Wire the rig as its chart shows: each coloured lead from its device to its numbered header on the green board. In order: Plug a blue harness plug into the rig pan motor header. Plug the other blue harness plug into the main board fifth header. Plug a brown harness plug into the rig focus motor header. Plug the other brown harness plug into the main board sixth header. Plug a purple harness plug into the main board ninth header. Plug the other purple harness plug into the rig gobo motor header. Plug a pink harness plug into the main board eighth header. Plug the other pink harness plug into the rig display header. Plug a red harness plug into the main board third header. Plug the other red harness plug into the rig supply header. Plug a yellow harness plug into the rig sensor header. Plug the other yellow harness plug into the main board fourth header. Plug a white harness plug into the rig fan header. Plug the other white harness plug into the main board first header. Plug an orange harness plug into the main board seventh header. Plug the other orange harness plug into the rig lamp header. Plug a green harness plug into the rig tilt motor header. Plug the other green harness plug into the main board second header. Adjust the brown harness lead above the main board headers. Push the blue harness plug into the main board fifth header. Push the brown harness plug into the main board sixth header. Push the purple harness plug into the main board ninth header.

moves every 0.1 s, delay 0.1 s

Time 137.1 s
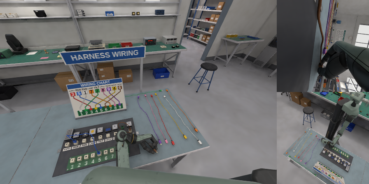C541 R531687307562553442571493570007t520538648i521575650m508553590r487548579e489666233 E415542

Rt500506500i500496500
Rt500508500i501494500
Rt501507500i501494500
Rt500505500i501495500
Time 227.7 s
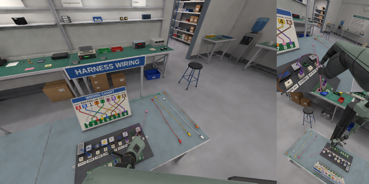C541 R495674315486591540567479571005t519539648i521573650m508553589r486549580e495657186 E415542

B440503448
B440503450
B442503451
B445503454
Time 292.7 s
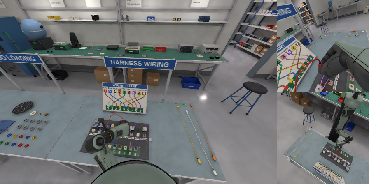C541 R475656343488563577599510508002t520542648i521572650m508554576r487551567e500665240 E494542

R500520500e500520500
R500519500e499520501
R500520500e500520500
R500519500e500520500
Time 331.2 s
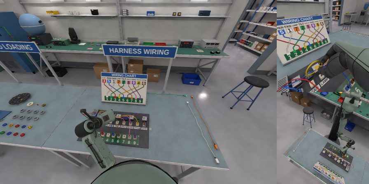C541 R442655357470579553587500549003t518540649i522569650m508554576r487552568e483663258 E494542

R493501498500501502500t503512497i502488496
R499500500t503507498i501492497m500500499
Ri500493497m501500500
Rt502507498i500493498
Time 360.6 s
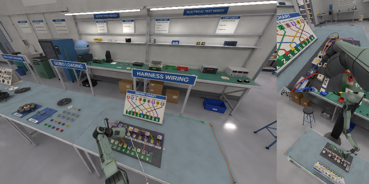C532 R469694394511575565599500483002t520541648i521570650m508554575r487552567e477653285 E522532

Rt502515496i503484495
Rt501510497i502490497
Rt501509498i501492498
hold
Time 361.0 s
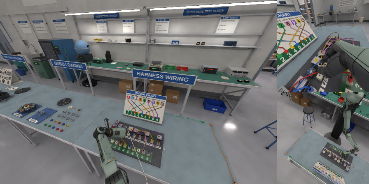C532 R469694394511576564599500484003t519540648i522570651m508554575r487552567e477652286 E522532

Ri501491497
hold
hold
hold
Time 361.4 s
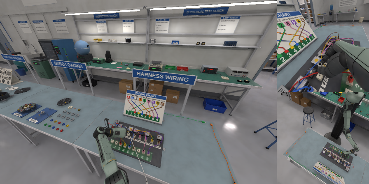C532 R469694394511576564599500484003t519540649i521570651m508554575r487552567e477652285 E522532

hold
hold
R495505502499499500500
R491510504498498500500
R491511504498497500500t501508498i502489497
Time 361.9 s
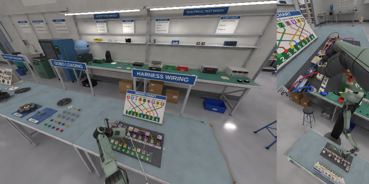C532 R468695394510576564599500485003t519540649i521570651m508554575r487552567e477652286 E522532

R494511503498497501500
R498509502
R500506501
R501505501
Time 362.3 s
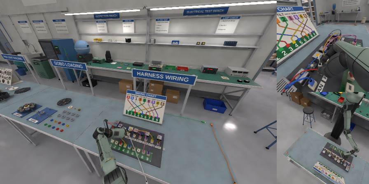C532 R466700396508578562599500488003t519540649i522570651m508554575r487552567e475650288 E522532

R502504501
R502503501
R501504500
R500504500t501510497i502488496
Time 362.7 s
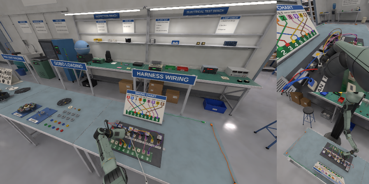C532 R466702396508578562599500488003t519540649i522570651m508554575r487552567e476650288 E522532

R500505501t501512497i502486496
R500504501t501514496i502485495
Rt501515495i502483494
Rt501517495i502481493
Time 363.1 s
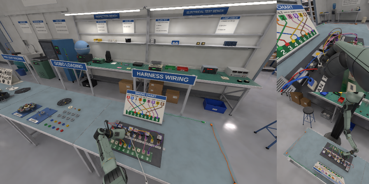C531 R466703396508578562599500488003t520540649i522570651m508554575r487552567e475650288 E522532

Rt501519494i503480492
Rt502521493i504477491
R500505501t502523492i504476490
R500506501t502524492i504476490
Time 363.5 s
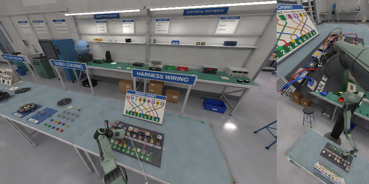C531 R466703396508578562599500488002t520540649i521569651m508554575r487552567e475650288 E522532

R500508501
R500509501
R500511501499499500500
R500512501
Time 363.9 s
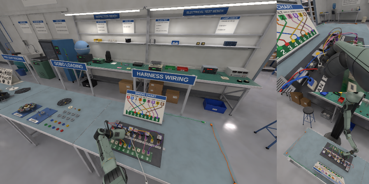C531 R466703397508577563599500488002t520540649i521569650m508554575r487552567e475650289 E522532

R500512501
hold
R500507501
R500505501
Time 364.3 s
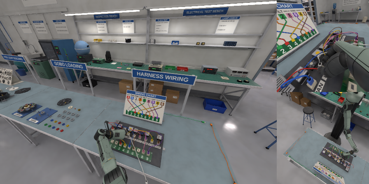C531 R466704397507577563599500488002t520541649i521569651m508554575r487552567e475650289 E522532

R500503501
R500502501
hold
hold
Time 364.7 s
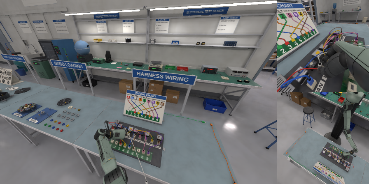C531 R466704396507578562599500489002t520541649i522569651m508554575r487552567e475650288 E522532

E493506
E477523
E461538
E458540
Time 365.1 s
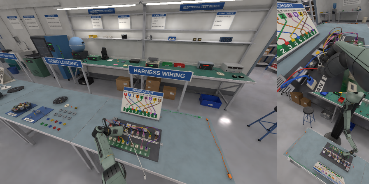C534 R457703395504578562600500494002t520541649i522569651m508554575r487552567e472649287 E519535

hold
hold
hold
hold
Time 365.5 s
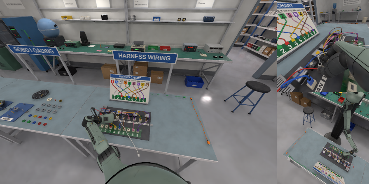C541 R437700389496578562600500506002t520541649i522569651m508554575r487552567e465646285 E512542

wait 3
Rt502522492i504477491m500500501r500500501
Rt501513496i502487495m500499505r500498504
Rt500501499i500501498m500498511r500497509
Rt500495500i499508499m500499507r500500508
Rt500494500i499508500m500500504r500499508
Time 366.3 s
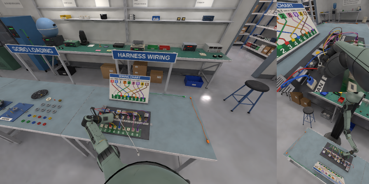C541 R436700389496578562600500506003t520540648i522571650m508552583r487549574e465646284 E512542

Rt499494500i498507500m500500503r500499507
Rt499495500i499503500r500499506
Rt500499500i499502500m500500503
Rt500501500m500500503
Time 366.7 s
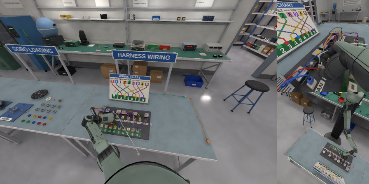C541 R437701389496578562600500506013t519533648i520578650m508552587r487548582e465646284 E512542

hold
R500496497i500499500r500499500
R501487491r499499499
R502476486r500500498
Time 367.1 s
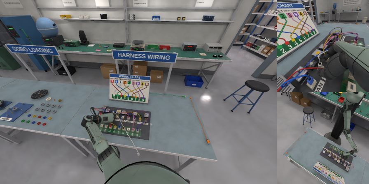C541 R437699388496578562600500506012t519534648i520579650m508552589r487548583e465646284 E512542

R502463482i500499500r500500498
R504457479r500500498
R514463478501500500500r500500499
R524472477502500500500
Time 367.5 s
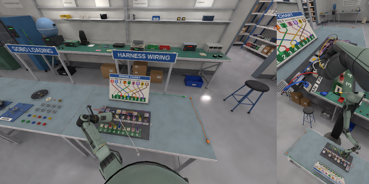C541 R438683380496578562600500507012t519534648i520578650m508552590r486548580e468651278 E512542

R535480475
R545486472501500499500
R551492470500500497500
R553496469498501496500
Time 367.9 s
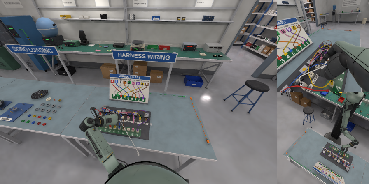C541 R455675368495577564600500508012t519534648i520578650m508552590r487548580e480659267 E512542

R553499468497502495500
R553500468496502494500
R553500469494503494500
R553500469494504494500
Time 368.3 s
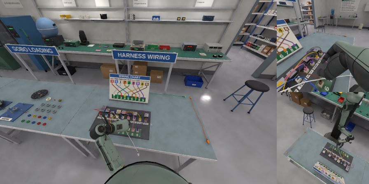C541 R478674353502581559600493506012t519534648i520578650m508552590r487548580e494665253 E512542

R551500470493504493500
R549500471493504493500
R542500475494505494500
R530501482495504496500
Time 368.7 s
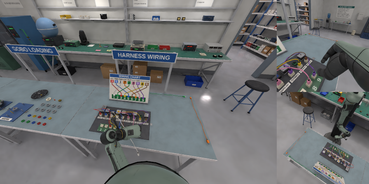C541 R500674340511586550599485502012t519535648i520578650m508552590r487548580e504666241 E512542

R518501490497503497500
hold
hold
R500500500
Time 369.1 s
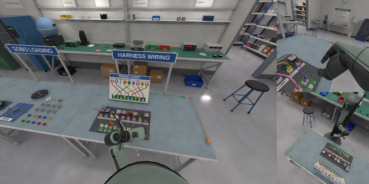C541 R507674336516587547598483500012t519534648i520578650m508552590r487548580e507666236 E512542

hold
hold
B499500501
B494500508
B486500521
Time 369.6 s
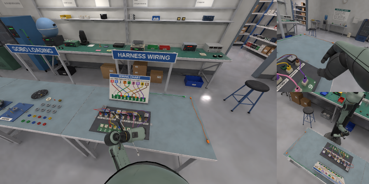C541 R507674336516587547598482499012t519534648i520578650m508552590r487548580e507666236 E512542

R499499498500500500500 B476499534
B469499544
B465499548
B465499550
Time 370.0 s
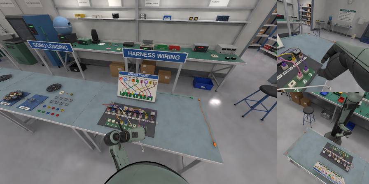C541 R507674336516587547598482499012t519535648i520578650m508552590r487548580e507666236 E512542

B468499546
B474499538
B483500525
B493500511
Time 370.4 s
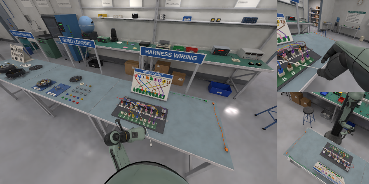C541 R507674336516587547598482499012t519535648i520578650m508552590r487548580e507666237 E512542

hold
hold
R510504495499502499500 B500500500
R521508487497505498500
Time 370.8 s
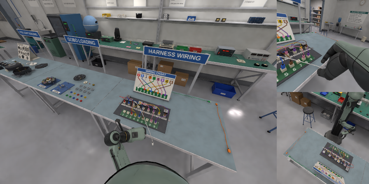C541 R507674335516587547598482499012t519535648i520578650m508552590r487548580e506666236 E512542

R534512480496508498500
R541518478494511498500
R538531481490511496500
R529543486487510495500
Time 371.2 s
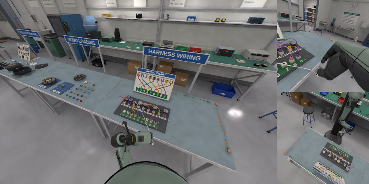C541 R521680328523589539597480489012t519535648i520578650m508552590r487548580e509666230 E512542

R518550491488509496500
R508550496491509499500
R503540499495508500500
R501526500497505500500
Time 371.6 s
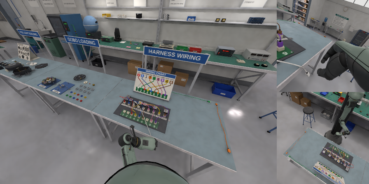C541 R530701323531593520594473480012t519535648i520578650m508552590r487548580e508666231 E512542

R500513500
R499503500500501500500
hold
R500500500
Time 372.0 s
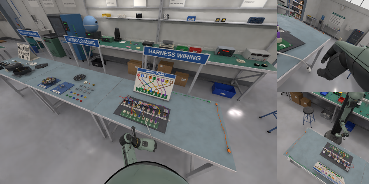C541 R530708322532593516593472476012t519535648i520578650m508552590r487548580e507666234 E512542

R501502501i500499500
R502509503500501500500t500502500i500497500r500500499
R503517506501503500500t501509498i501491498m500500497r500501497
R504522509501503499500t500501500i500499500m499500500r500501500
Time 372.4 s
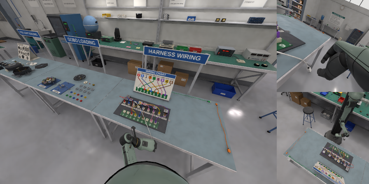C541 R531710323532593516593472475011t519535648i521577650m508552590r486548580e506666235 E512542

R505525510501502499500i500503501r500500501
R506522511501502500500
R506517511501503500500
R505511511
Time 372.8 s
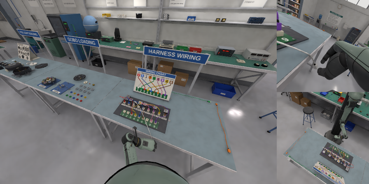C541 R533720327534593515591471471009t519537648i521576650m508552589r487549580e505666240 E512542

R504506509500500500500
R502503505
hold
hold
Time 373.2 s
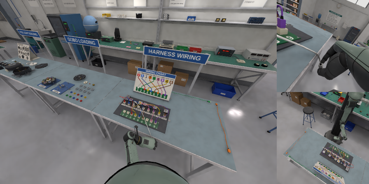C541 R535724331535593515591471469009t519536648i521577650m507552590r486548580e504666245 E512542

hold
hold
Rt500501501i500497500
Rt500504501i500494500
Rt500505500i500494500
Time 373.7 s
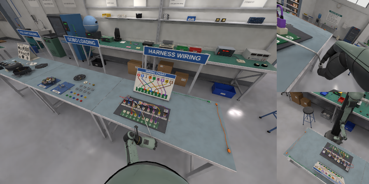C541 R535724331534593515591471469009t519536649i521576651m507552590r486548580e504666245 E512542

Rt500506500i500493500
Rt500506500i501494500
Rt500501500i500496500
Rt501506497i501493497m500500499r500500499
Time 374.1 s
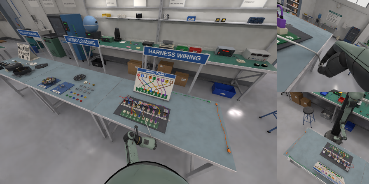C541 R535724331534593515591471469000t519541649i521569651m507552590r486548580e504666245 E512542

Rt501512496i502488495m501500496r500500496
Rt502517494i503485494
Rm500500496r500500496
Rm500500496r500500497
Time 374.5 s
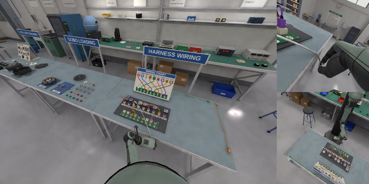C541 R535724331534593515591471469000t519542649i522568650m508552586r487549576e504666245 E512542

Rm500500496r500500497
Ri502485494m500500496r500501497
hold
Rm500500496r500501497
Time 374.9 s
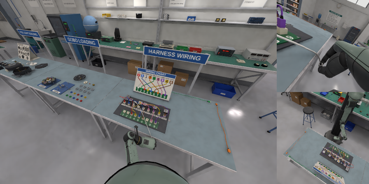C541 R535724331534593515591471469000t519543648i522568650m508552581r487549572e504666245 E512542

hold
Rm500501497r500501497
hold
hold
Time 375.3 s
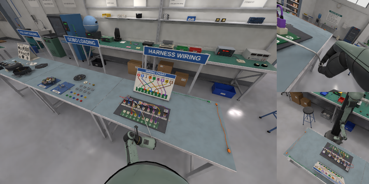C541 R535724331534593515591471469000t519543648i522568650m508553577r486550569e504666245 E512542

R500486500m500501499r500501499
R500471500
R499457502501498499500
R498447505502496499500
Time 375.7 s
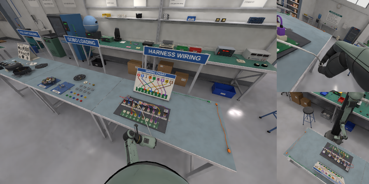C541 R535715331534593516591471470000t519543648i522568650m508554576r486551567e504666244 E512542

R496443511503495499500
R493445519504494499500
R490454532506495499500
R487464544508497500500
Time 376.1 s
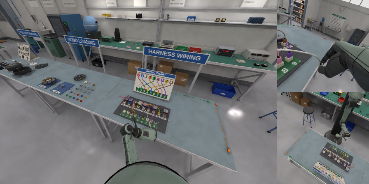C541 R532691338534591524593472476000t519543648i522568650m508554576r486551567e504666245 E512542

R484473552508499501500
R483480555508501502500
R482484556507501502500
R480486555506501502500
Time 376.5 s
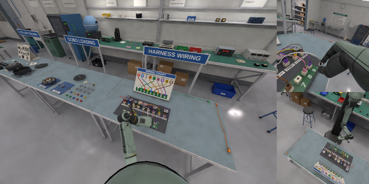C541 R525680361532588534593477473000t519543648i522568650m508554576r486551567e499663263 E512542

R476488555505501502500
R473491554503500502500
R470494549
R468497544500499501500
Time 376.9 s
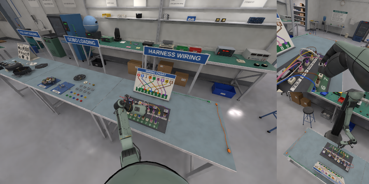C541 R515675385531587538593480470000t519543648i522568650m508554576r486551567e492654285 E512542

R468499537499499501500t503515496i502485495
R469499531498499501500
R470500528497499501500
R474500522496499500500
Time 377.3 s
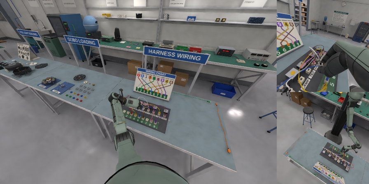C541 R501675401531588536594479471000t520543649i522568650m508554576r486551567e483641303 E512542

R477499516496499500500
R476499513496499500500
R467501508500499501500
R460504503505499503500
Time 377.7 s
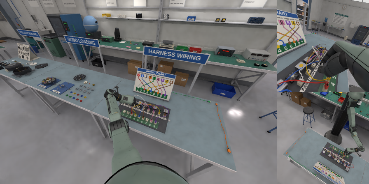C541 R490675408531590531594477473000t520543649i522568650m508554576r486551567e475626314 E512542

R468506496509500505500
R480505492512500507500
R487507489513499508500
R486518484514499508500
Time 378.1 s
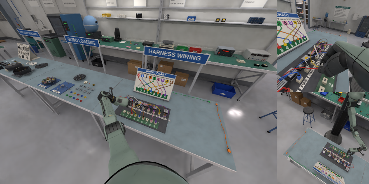C541 R477677407524586545595489471000t520543649i522568650m508554576r486551567e470627311 E512542

R483530480514500508500
R487532486509500506500
R495526495
R500515500
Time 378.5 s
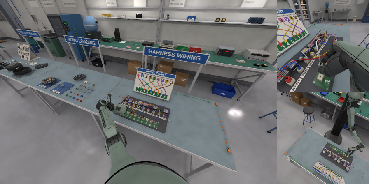C541 R471688402516580558595503470000t520543649i522568650m508554576r486551567e473640299 E512542

R501505500
hold
hold
hold
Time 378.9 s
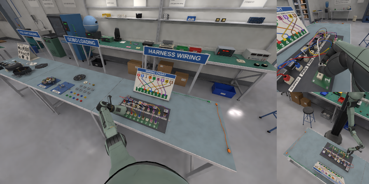C541 R471691401516580558595503470000t520543649i522568650m508554576r486551567e472640299 E512542

hold
R495505502499498499500
R491510504499497498500
R490511504500497498500
